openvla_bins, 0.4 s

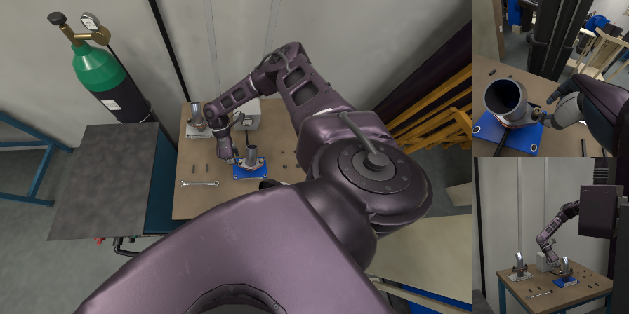R 3 6 673, 38 41 83, -9 91 -40, 11, tips 13 23 105, 13 57 106, 5 37 62, -8 34 55, -18 33 50. Base. Head -32 66. Camera 735, 0 -41 -91

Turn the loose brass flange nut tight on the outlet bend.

132 129 128 128 127 132 0 128 132 129 127 123 129 128 128 129 128 128 129 128 128 127 128 128 128 128 128
